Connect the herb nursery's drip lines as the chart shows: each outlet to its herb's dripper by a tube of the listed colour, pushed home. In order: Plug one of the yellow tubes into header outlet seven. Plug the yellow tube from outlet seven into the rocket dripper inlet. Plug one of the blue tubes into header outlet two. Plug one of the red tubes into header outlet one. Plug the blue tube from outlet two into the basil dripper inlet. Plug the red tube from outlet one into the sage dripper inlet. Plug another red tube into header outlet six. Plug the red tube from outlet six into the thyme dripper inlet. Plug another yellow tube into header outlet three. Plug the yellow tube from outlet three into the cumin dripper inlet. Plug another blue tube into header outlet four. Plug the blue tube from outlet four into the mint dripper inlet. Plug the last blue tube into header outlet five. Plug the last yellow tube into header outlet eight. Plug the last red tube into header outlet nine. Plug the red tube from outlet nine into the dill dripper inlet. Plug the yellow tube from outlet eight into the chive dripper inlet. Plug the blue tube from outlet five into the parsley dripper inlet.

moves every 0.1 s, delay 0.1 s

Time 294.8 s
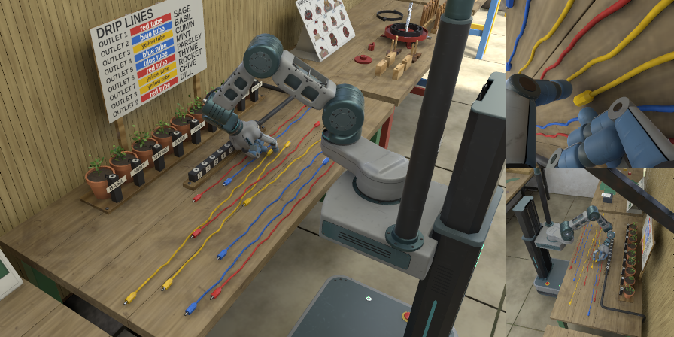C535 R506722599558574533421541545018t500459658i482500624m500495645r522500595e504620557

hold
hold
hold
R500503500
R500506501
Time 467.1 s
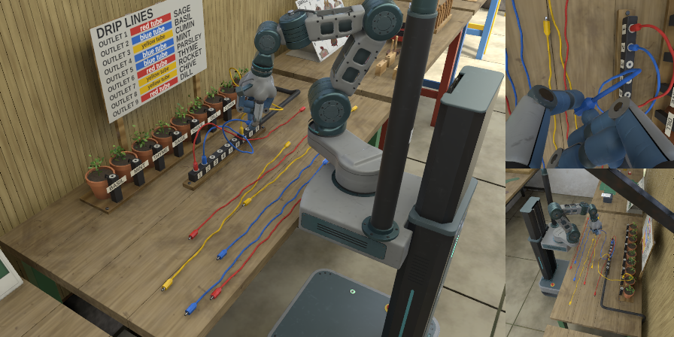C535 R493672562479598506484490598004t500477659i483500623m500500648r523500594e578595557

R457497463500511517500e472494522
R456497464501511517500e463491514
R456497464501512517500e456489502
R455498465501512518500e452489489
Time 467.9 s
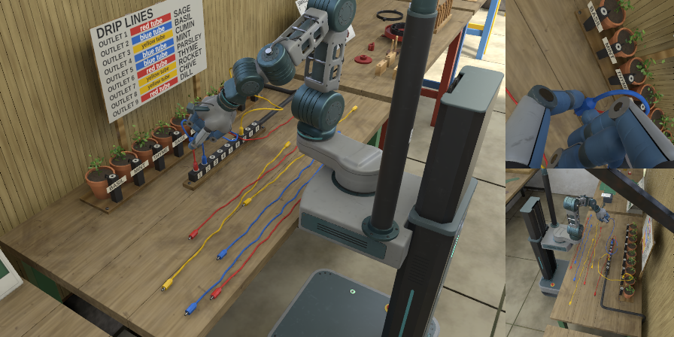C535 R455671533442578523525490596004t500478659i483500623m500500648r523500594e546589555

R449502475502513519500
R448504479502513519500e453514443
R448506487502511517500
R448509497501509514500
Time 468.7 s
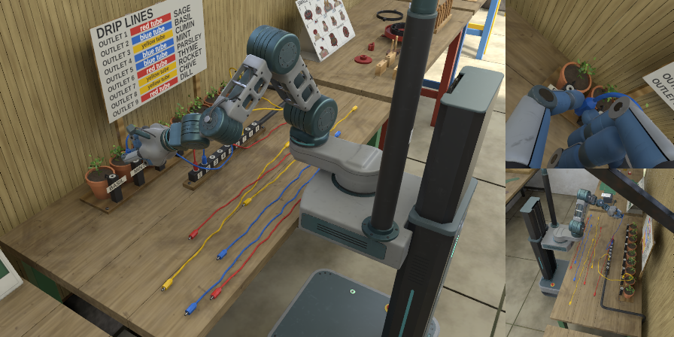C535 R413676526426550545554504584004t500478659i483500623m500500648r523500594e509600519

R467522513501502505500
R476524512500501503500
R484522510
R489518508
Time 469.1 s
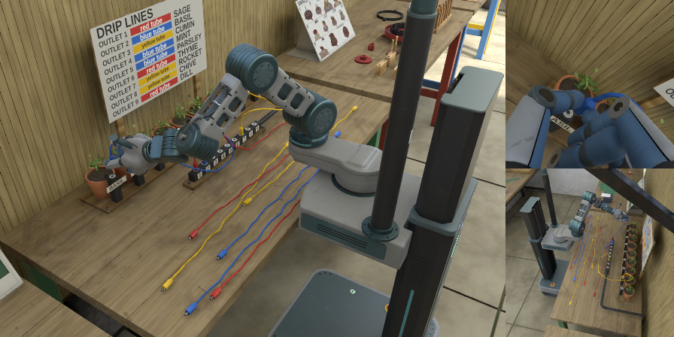C535 R400685531425546548557507582004t500478659i483500623m500500648r523500594e497610514

R494510504
hold
hold
hold
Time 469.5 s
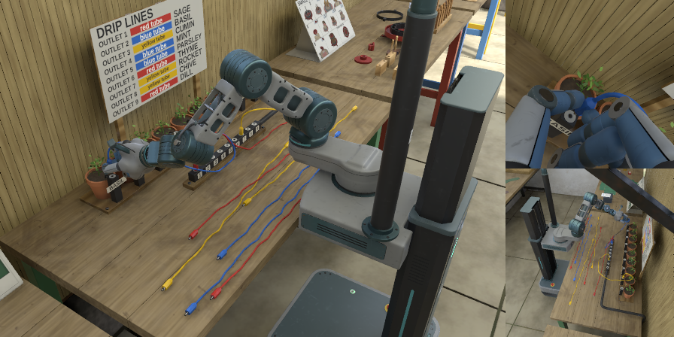C535 R398689532425545548557507582004t500478659i483500623m500500648r523500594e493613514

hold
hold
hold
hold
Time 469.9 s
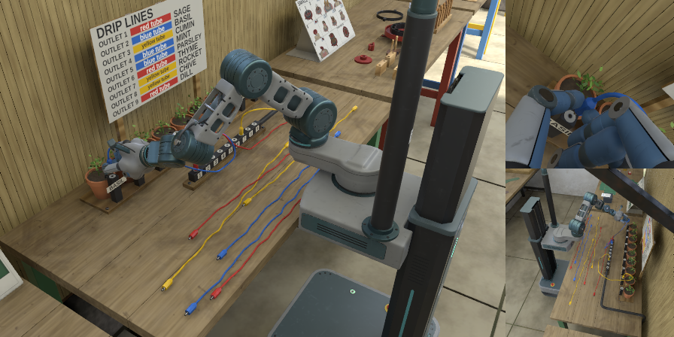C535 R398689532425545548557507582004t500478659i483500623m500500648r523500594e493613514

hold
hold
hold
hold
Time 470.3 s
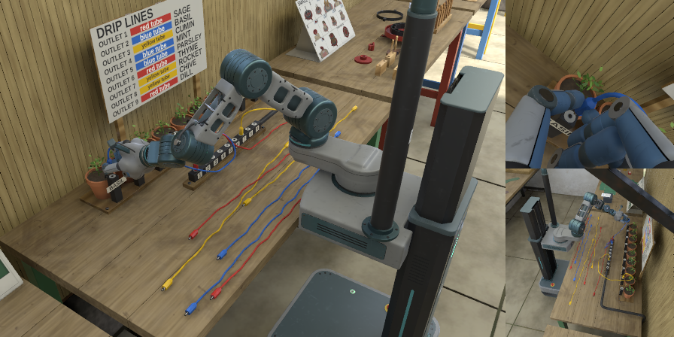C535 R398689532425545548557507582004t500478659i483500623m500500648r523500594e493613514

hold
hold
hold
hold
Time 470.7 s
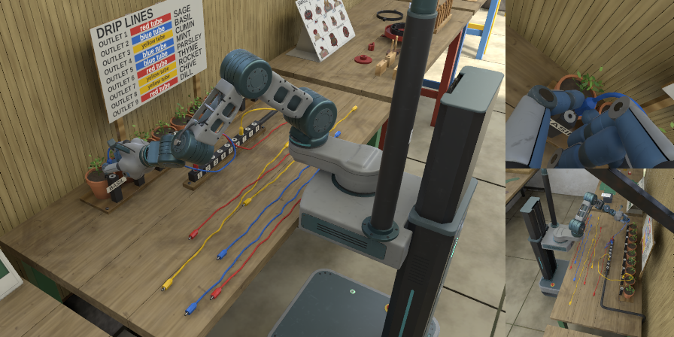C535 R398689532425545548557507582004t500478659i483500623m500500648r523500594e493613514

hold
hold
hold
R501506499501500500500
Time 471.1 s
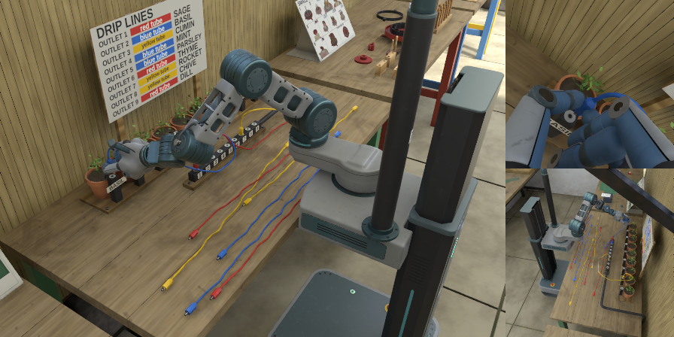C535 R398689532425545548557507582004t500478659i483500623m500500648r523500594e493613514

R501511498
R500511499
R500507501
R499505503
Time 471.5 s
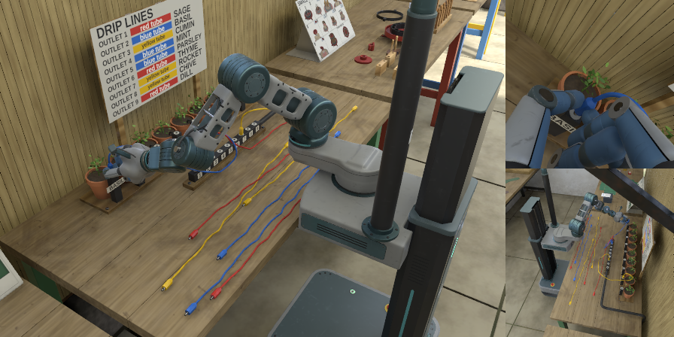C535 R398692532425545548557507582004t500478659i483500623m500500648r523500594e492615513

R499505503
R499504502
R500503501
R500503500
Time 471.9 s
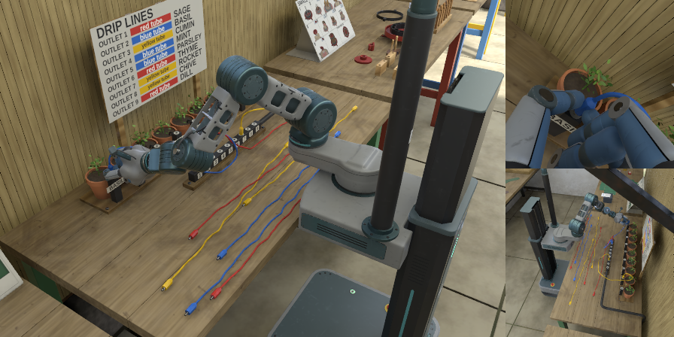C535 R398694533425545548557507582004t500478659i483500623m500500648r523500594e491617513

R500503499
R500503499500500499500
hold
hold
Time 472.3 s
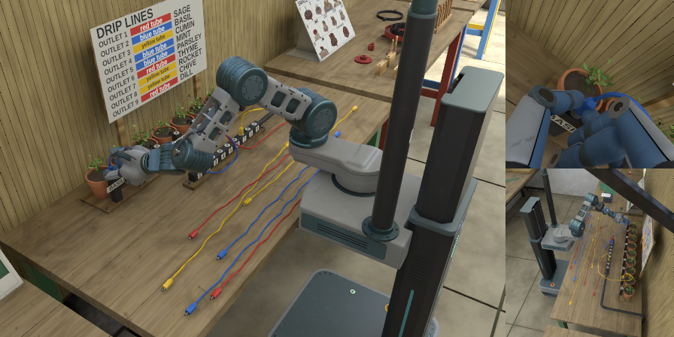C535 R398695533425545548557507582004t500478659i483500623m500500648r523500594e491617513

R501504500
R501505499
hold
hold
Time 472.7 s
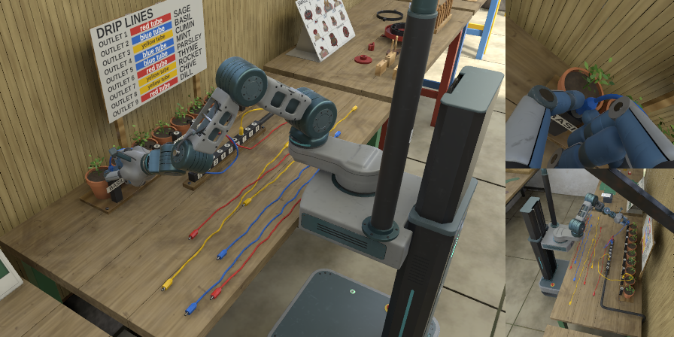C535 R398695533425545548557507582004t500479659i483500623m500501649r523500594e490617513

hold
R500504500
R500506500
R500509499
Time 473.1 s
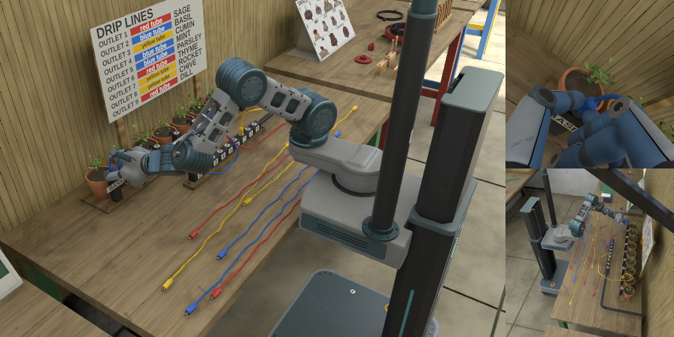C535 R398695533425545548557507582004t500479659i483500623m500501649r523500594e490618512

R500511499
R500511500
R500507500
R501502500
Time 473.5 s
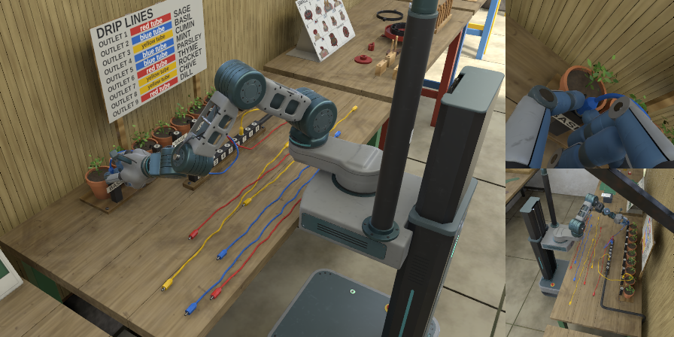C535 R398697533424544548557507582004t500479659i483500623m500501649r523500594e489619512

R501498500
hold
R500498500
hold
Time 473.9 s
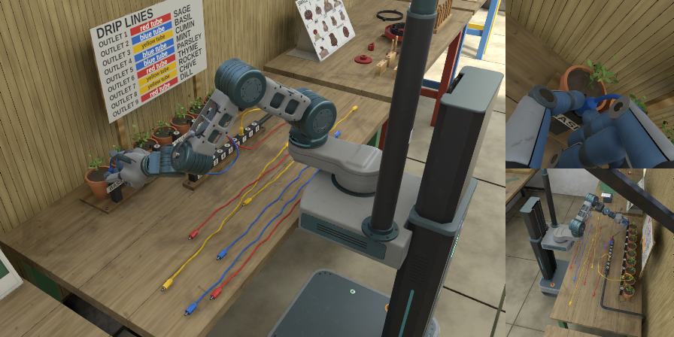C535 R398697533425545548557506582004t500479659i483500623m500501649r523500594e490618512

hold
Rt500493498m500499500
Rm500499500
Rt500493498m500500499
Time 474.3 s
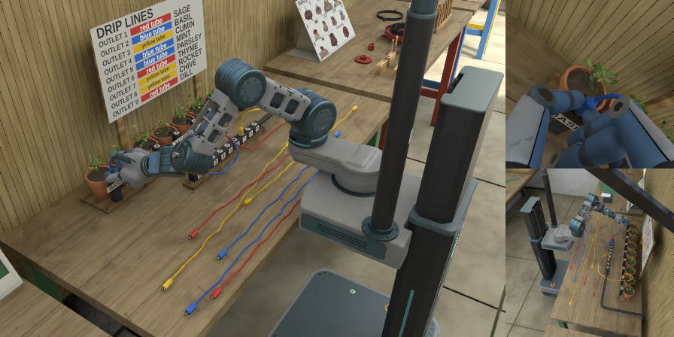C535 R398697533425545548557506582006t500476658i483500623m500501649r523500594e490618512

Rt500492498m500500499
Rt500488501m500500499
Rt500485501
Rt500488502
